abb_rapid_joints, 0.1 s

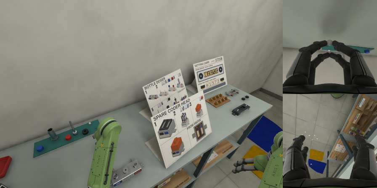R joints 40 -16 84 45 120 148 24, 402 -467 969, 0 0 -100, 57 82 0, 126, tips 18 -74 147, 18 74 147, -18 74 147, -18 -74 147. L joints -6 6 17 104 18 -126 -7, 567 256 971, 42 40 -81, -69 72 0, 10, tips 19 12 146, 18 -14 146, -18 -6 144, -18 6 144. Torso joints 743. Base. Head 4 36. Camera 120 5 1605, 81 6 -59, 7 -100 0
T_ROB_R: MoveAbsJ [40.1,-15.8,83.5,45.0,119.6,148.4,24.3], vmax, fine, tool0;
T_ROB_R: g_MoveTo 126.1;
T_ROB_R: Set_thumb [18.4,-73.9,146.7];
T_ROB_R: Set_index [18.4,73.7,146.7];
T_ROB_R: Set_middle [-18.4,73.7,146.7];
T_ROB_R: Set_ring [-18.4,-73.7,146.7];
T_ROB_L: MoveAbsJ [-6.1,6.1,16.7,104.5,17.8,-126.1,-7.0], vmax, fine, tool0;
T_ROB_L: g_MoveTo 10.4;
T_ROB_L: Set_thumb [18.8,12.3,146.3];
T_ROB_L: Set_index [18.4,-14.1,146.4];
T_ROB_L: Set_middle [-18.4,-6.3,143.8];
T_ROB_L: Set_ring [-18.4,5.8,143.9];
Set_torso [743.0];
Set_base [0.0,0.0,0.0];
Set_head [4.0,36.0];

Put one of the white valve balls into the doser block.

T_ROB_R: MoveAbsJ [40.1,-15.8,83.5,45.1,119.6,148.4,24.4], vmax, fine, tool0;
T_ROB_R: Set_index [18.4,73.6,146.7];
T_ROB_R: Set_middle [-18.4,73.6,146.7];
T_ROB_R: Set_ring [-18.4,-73.6,146.7];
T_ROB_L: MoveAbsJ [-12.1,-1.1,20.8,110.2,20.5,-135.8,3.2], vmax, fine, tool0;
T_ROB_L: g_MoveTo 0.0;
T_ROB_L: Set_thumb [18.8,3.2,142.5];
T_ROB_L: Set_index [18.4,-0.4,140.7];
T_ROB_L: Set_middle [-18.4,-0.6,141.1];
T_ROB_L: Set_ring [-18.4,-0.3,140.9];
Set_base [0.1,-0.1,0.0];
